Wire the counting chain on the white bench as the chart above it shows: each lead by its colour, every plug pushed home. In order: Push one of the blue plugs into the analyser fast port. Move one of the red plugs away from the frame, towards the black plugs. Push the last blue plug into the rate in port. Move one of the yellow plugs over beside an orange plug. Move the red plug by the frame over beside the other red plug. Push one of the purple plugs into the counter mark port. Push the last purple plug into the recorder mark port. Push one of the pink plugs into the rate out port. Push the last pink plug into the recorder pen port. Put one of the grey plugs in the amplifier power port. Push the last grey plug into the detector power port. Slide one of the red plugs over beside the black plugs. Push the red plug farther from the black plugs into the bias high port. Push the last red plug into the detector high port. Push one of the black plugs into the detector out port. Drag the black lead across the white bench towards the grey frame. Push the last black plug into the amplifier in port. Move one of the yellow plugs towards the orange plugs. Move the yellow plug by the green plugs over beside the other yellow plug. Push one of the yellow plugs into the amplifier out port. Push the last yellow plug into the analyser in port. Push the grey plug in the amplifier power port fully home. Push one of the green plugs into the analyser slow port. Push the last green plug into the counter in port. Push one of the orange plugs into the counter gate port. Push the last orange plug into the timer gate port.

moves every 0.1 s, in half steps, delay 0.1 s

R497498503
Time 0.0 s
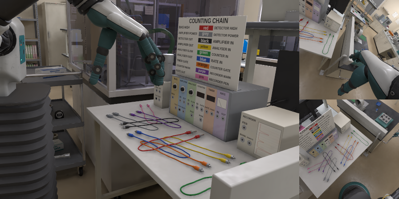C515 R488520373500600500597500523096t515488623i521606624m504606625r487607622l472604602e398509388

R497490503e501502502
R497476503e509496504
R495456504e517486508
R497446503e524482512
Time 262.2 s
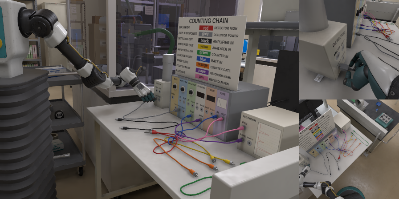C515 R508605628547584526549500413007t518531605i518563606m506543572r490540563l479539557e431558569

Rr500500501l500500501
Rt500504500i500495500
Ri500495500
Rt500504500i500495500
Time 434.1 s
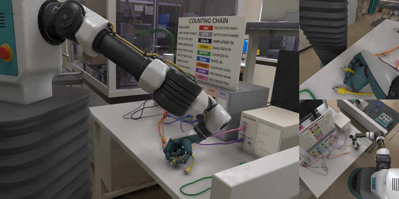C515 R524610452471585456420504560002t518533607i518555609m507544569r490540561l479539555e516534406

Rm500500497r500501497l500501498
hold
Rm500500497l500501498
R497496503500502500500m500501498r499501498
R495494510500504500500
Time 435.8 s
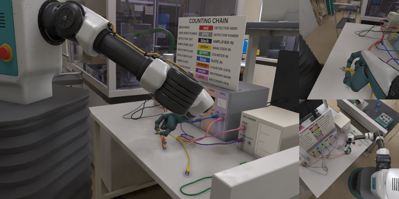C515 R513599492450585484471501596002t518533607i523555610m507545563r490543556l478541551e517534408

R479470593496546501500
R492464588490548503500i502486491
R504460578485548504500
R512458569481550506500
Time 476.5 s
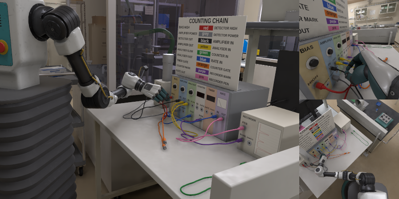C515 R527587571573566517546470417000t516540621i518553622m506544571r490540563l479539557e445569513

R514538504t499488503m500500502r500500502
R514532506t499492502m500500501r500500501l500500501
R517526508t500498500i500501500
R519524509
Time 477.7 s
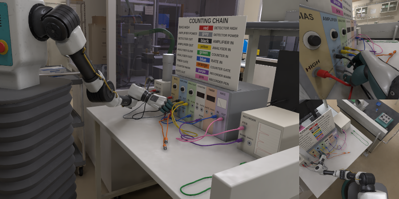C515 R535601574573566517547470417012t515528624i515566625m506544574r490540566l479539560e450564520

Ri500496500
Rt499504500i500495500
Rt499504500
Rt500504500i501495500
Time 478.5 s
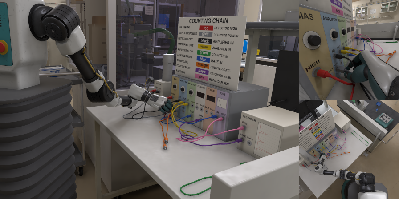C515 R535601574573567517547470417000t515536625i516555626m506543574r490540566l479539560e450564520

Rt501515496i502487495m500500499r500500498l500500499
Rt502521493i503481492m500500497r500500497l501500497
Ri503482492m500500497
Rt502520492i502479491m500500497r500500497l501501497
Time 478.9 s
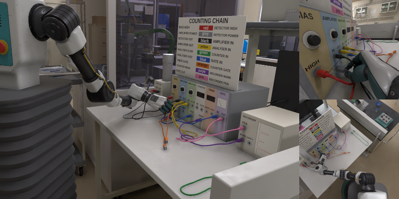C515 R535601574573567516546470417000t515538624i521554626m506544572r490540564l479539558e450564520

R502494506502498499500t502524489i498477488m500500497r500500497l501500497
Rt503526488i498474486m500500497r500500497l500500498
Rt505528486i503470483m500500497r500500497l500500498
Rt506530484i506468480m500500497r500500497l500500498
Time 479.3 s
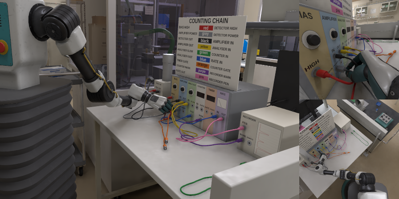C515 R535602574573567517547471417000t513543623i517552625m506544568r490540560l479539555e450564520

Rt507532482i507466478m500500497l500501498
Rm500500497r500501498l500501498
hold
Rm500501498l500501499
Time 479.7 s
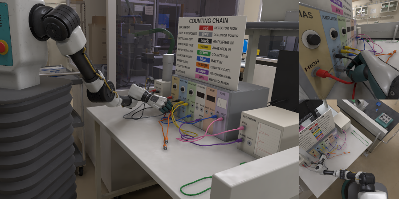C515 R535602574573567517547471417000t512544622i517550625m506544564r491541557l479541552e450564520

Rr499501499
Rt507524487i505474484m500500501r499501501l500500501
Rt506506497i502492495m500498504r500498503
Rt504490502i499509500m500498506r500499505l500499504
Rt504486503i498512501m500500509
Rt503485503i497513502m500501508r500500503
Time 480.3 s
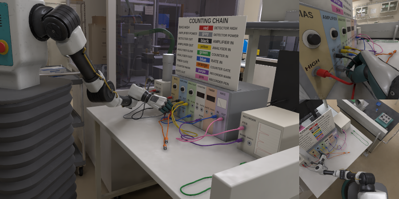C515 R535602575572567517547471417000t513540623i517555624m506543568r490540561l478540554e450564520

Rt502489501i498509501m500501507r500500502l500500502
Rt501493501i499502500r500500502
Ri500498500r500500502l500500502
R499494498r500500502
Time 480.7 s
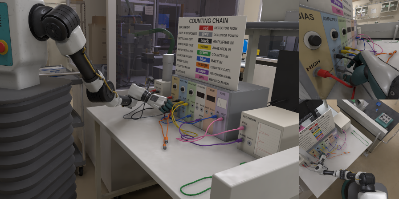C515 R535601575573567517547471417012t516527625i515565625m506544576r490540564l478540557e450564520

R500490500t500504500i501496500m500500499r500500502l501499502
R500490500t499508500i501494500m500500498l501499502
Rt499508499i501494500
Rt499507499i500494500
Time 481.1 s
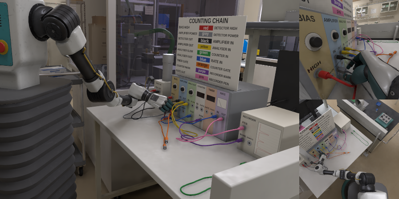C515 R535600575573567517547471417006t515531625i516560626m506544575r490540566l479539559e450564520

Rt500507499i500499499
Rt500503500i500500499
Rt500505499i501492498m500500499
Rt501508497i502488497m500500497r500501498l500500498
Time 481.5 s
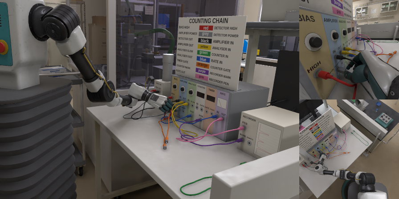C515 R535600575573567517547471417001t515535625i516559626m506544574r490540566l479539560e450564520

Rt502511496i503485496r500500497l501500497
Rt501511496i502487495m500500497r500500497
Ri502488496m500500497r500500497l501501497
Rm500500497r500500497
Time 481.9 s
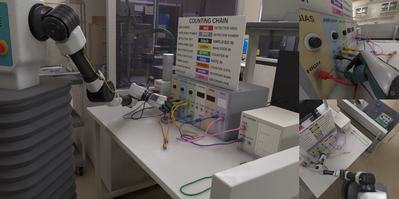C515 R535600575573567517547471417000t515536624i516554625m506544571r490540563l479539557e450564520

Rt501509497i502490496m500500497r500500497l500500498
Rt501511497i502488496m500500497r500500497l500500498
Rm500500497l500500498
Rm500500497r500501497l500501498
Rt501512496m500500497l500501498
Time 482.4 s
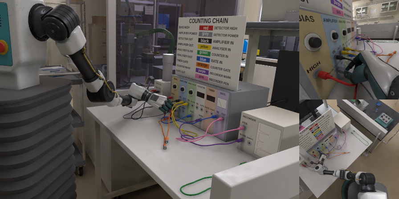C515 R535600575573567517547471417000t515536624i516553626m506544567r490540559l479540553e450564520

hold
Ri502488495m500501498r499501499l500501499
Rt501514496i502487495
R502496501t502520493i504481492r500501499
R505496503t502521492i504480491r500502499
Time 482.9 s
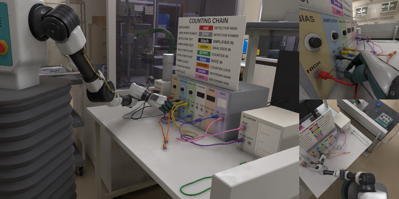C515 R535600575573567517547471417000t515536625i516553626m506545563r490542557l478542551e450564520

R506496507i504479491
R509496508
R510494507
R513494509
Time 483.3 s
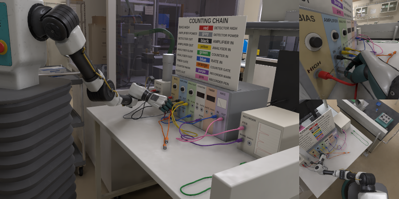C515 R536600575573567517547470417000t515537624i516553626m506545563r490543556l478542551e450563521

R514496511
R514496513
R514496511
R509496508
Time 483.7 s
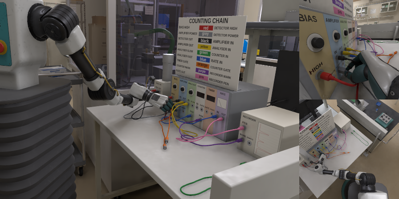C515 R537600575573567517546470416000t514537624i516553626m506545563r490543556l478542551e451562522

hold
hold
R503496503
R496498499
R496498499t502513495i502486494m500500502r500499502l500499501
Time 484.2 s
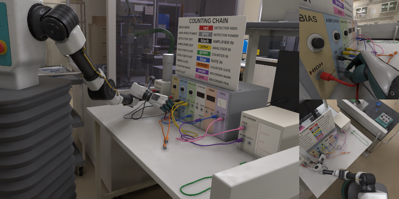C515 R537600575573567517547471417000t514537624i516553626m506545563r490543556l478542551e451562522

Rt501501498i500501498m500497504r500499503l501497503
Rt501492500i499512500m500499509r500498508l501498507
Rt501490501i499512500m500499508r500498508
Rt500490501i499512500m500501507r500499506l500500504
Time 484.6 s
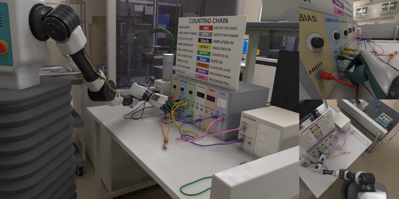C515 R537600575573567517547471417000t515536623i516556625m506543568r490542560l479539555e451563521

Rt499493501i499506500m500501504r500500504l500500502
Rt500495500i500501500m499501504r500500503
R497496497r500500503
R487488491
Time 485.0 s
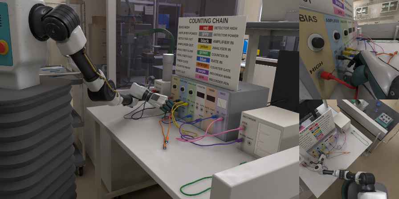C515 R536600576573567517547471417015t515526625i515568625m506544575r490540567l479539559e450563521

R475478486
R461464482t500502500
R457454481t500503500m500500499r500500499
R461446482r500500498
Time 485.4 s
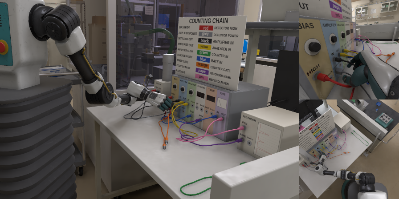C515 R532597573573567517547471417016t515524624i516567625m506544577r490540568l479539559e448566517

R471442487t499500500i500502500m501500498
R472432489
R466426489t500499500r500500499
R456432484
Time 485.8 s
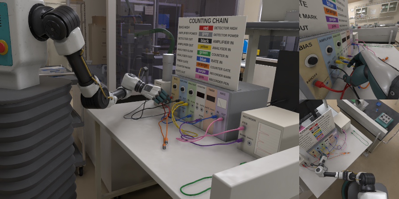C515 R526585571572567518547471417015t515526624i516568625m506544575r490540567l479539559e445569512

R453448480i499500500
R469470486
hold
R498496499
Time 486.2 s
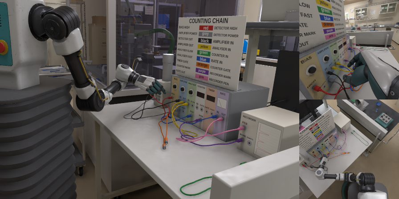C515 R518575568572567518547471417015t515526624i515568625m507544575r490540566l479539559e440571510

hold
hold
hold
hold
R496496501
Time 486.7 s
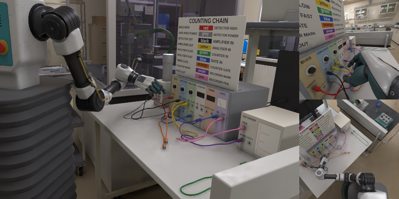C515 R518575568573567517547471417015t515526624i515568625m507544575r490540566l479539559e440571510

hold
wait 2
Rt500498500i500502500
Rt500491502i500511502
Rt500478502i500523502
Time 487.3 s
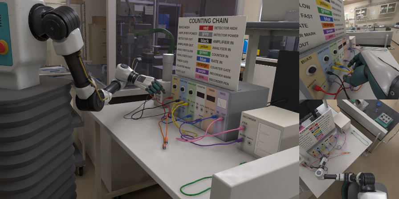C515 R518575568573567517547471417016t515525624i515569625m507544575r490540566l479539559e440571511

Rt500469499i500528499
Rt500472497i500525496
hold
hold
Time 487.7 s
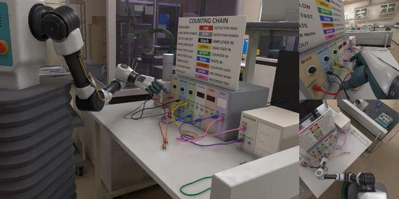C515 R518575568573567517547471417061t515495625i515598626m507544575r490540566l479539559e440571511

hold
hold
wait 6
B499499498
B496494488
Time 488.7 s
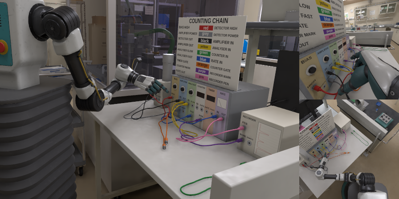C515 R518575568573567517547471417071t515488623i515605624m507544575r490540566l479539559e440571511

B492486473
B486478457
B482472445
B479468437
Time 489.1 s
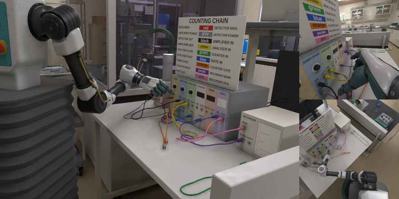C515 R527575554574566512540470414071t515488623i515605624m507544575r490540566l479539559e446571501

B479467435
B480469439
B483474447
B488481461
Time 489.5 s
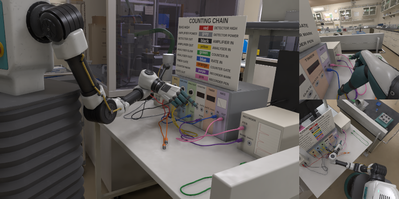C515 R547575511575567498524471407071t515488623i515605624m507544575r490540566l479539559e457571476

B493489479
hold
hold
hold
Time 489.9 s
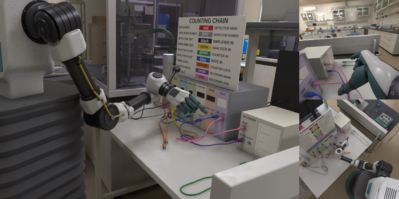C515 R552575494574567493517471406071t515488623i515605624m507544575r490540566l479539559e459571466

hold
hold
hold
hold
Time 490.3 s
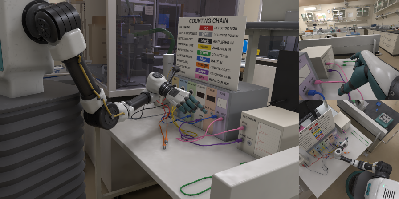C515 R552575495574567493517471406071t515488623i515605624m507544575r490540566l479539559e460571466

hold
hold
hold
hold
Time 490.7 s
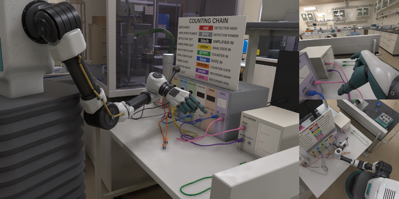C515 R552575495574567493517471406071t515488623i515605624m507544575r490540566l479539559e460571466

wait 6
R506502492t500515501i500484500
R517508480501498502500t500516500i500483498
R531518464502496506500t500514498i500485495
R544526452505492509500t500509492i501486483
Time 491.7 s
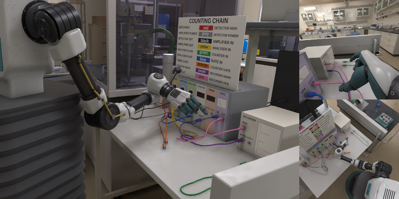C515 R553576493574567493518471406052t515500624i515591624m507544575r490540566l479539559e461571464

R557536438507490510500t501511485i502489486
R560542428508488512500t501510485i502490490
R562546426509486516500t501511490i501491498
R559552424510484520500t501511496i501495500
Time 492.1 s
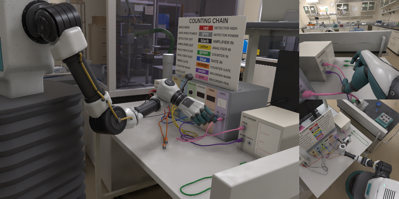C515 R564584482569572501526476406031t516514610i516576608m507544575r490540566l479539559e468571451

R555556426512482521500t500506499i500498500
R549558425513482523500t500501499i501496499m500499499r500500499
R541552432512482521500t500499500i500498500m499500500r499500500
R533542441511486518500t500501500r499500500
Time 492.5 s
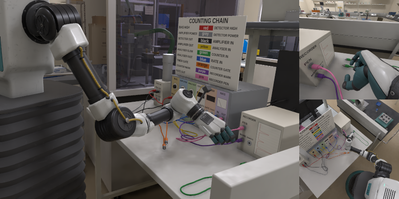C515 R576596467557581515539489409019t517523606i517570608m507544574r490540566l479539559e476566432

R523528456510490512500t500501500i500499500r500500501
R514516471507494508500t500505499i500495498m500500498r500500498l500500499
R507506488504496505500t501502500i500501500m501500500r501500500l501500500
hold
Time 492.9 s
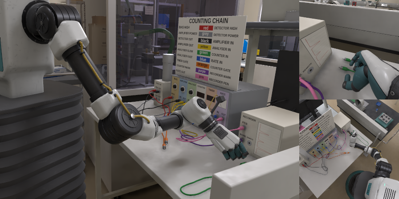C515 R581604458548584525547499412016t517524606i517567607m506544574r490540566l478539559e481561421

R498496501m500500501r500500501l500500501
Ri500501500
hold
R502500501
R511508501
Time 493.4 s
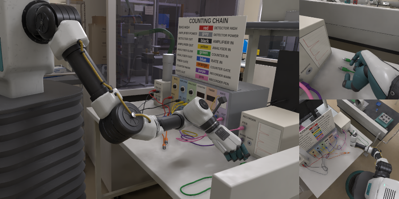C515 R581604457546585525548500412016t518525606i517569608m506544574r490540566l478539560e481560420

R517520501
R525528501500498500500
R523532502
R515530502
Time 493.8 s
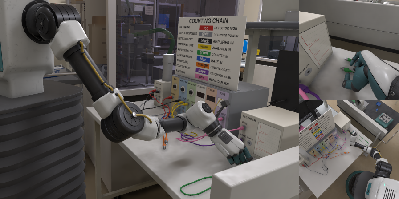C515 R585608457546585526548500412016t518525606i517569608m506544574r490540566l478539560e482561424

R505526503
R501518502499500498500
R498508501
hold
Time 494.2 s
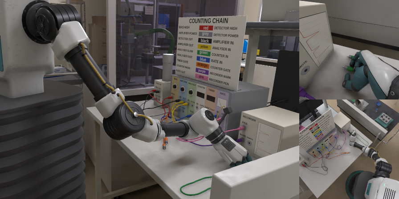C515 R588614457546585526549500413016t518525606i517569607m506544574r490540566l478539560e482562429

Rt499500500
Rt499505500i500495500
hold
hold
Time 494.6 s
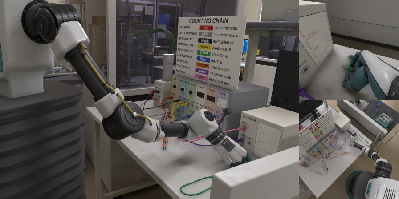C515 R588614457547585526549500413014t518526606i517568607m506544574r490540566l478539560e482562429

Rt500502500i501495500
hold
Rt500502500i501495500
Rt500503500i499500500
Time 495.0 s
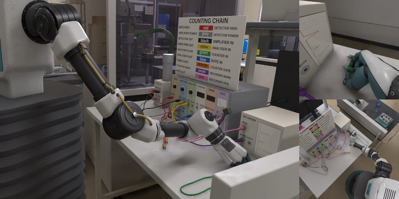C515 R588614457547585526549500413007t518531606i518562608m506544574r490540566l478539560e482562429

Ri499501500
Rt499503500
Rt500503500
Rt500502500
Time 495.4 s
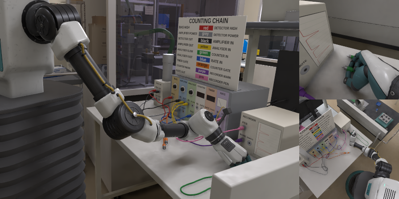C515 R588614457547585526549500413004t518534606i518561608m506544574r490540566l478539560e482562429

Rt500504498i501494498m500500499r500500499l501500499
Rt501510495i502489495m500500497r500500497l501500497
Rt501514492i503485492
Rt501514492i503486492m500500497r500500497l501500497
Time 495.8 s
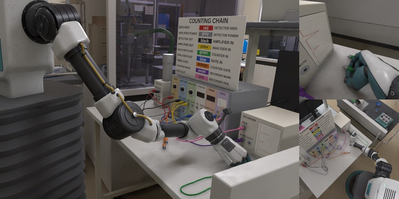C515 R588614457547585526549500413001t518535606i518560607m506544572r490540565l479539559e482562429

Rt501514492m500500497r500500497l501501497
Rm500500497
Rm500500497r500500497l500500498
Rm500500497r500500497l500500498
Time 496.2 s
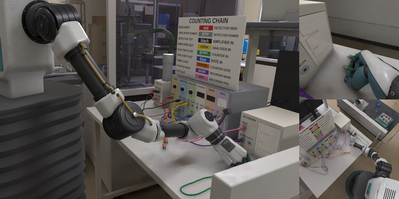C515 R588615457547585526549500413000t518537605i518559607m506544568r490540561l479540555e482562429

hold
Rm500500497r500501497l500501498
hold
R498494501
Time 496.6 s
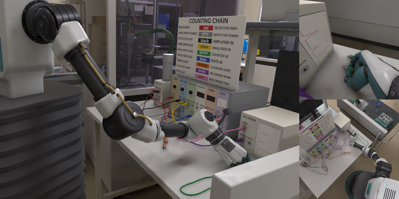C515 R588615457547585526549500413000t518537605i518559607m506544564r490540558l479540552e482562429

R498488501t501512494i502487494m500501499r500501499l500501499
R498474499t501510495i502489495
R497454497t500506497i501493497m500501499r500501499l500501499
R494432495t500504498i501495498r499501499
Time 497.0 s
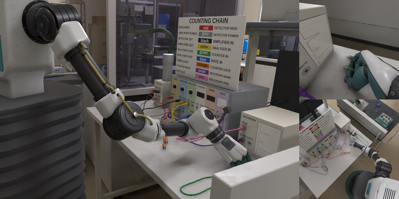C515 R587612457546585526549500413001t518536605i518559607m506545563r490541556l478542551e482562428

R491414496r499502499
R486404508502500499500i501494497
R480406525504500501500t501507497i502493497
R473416550506500500500t501508496i502492496
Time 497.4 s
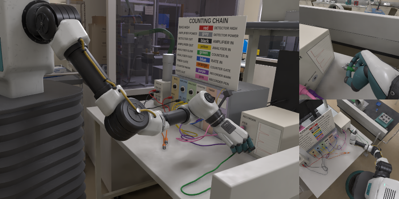C515 R585595458547584527549500413002t518535606i518559608m506545563r490543556l478542551e485558420

R463432573509500502500t501509495i502491495
R454450593511500503500t501510495i501490494
R449466604514500504500t501512495i501489494
R445484612516500504500
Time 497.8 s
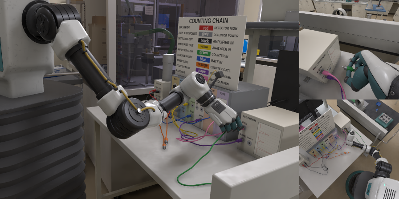C515 R578583473546583532549507413001t518536605i519559607m506545563r490543556l478542551e485559424

R444494614516500506500t501508497i501493497
R442500615514500506500t501504498i501495498
R442500615515500508500
R441498613515500508500
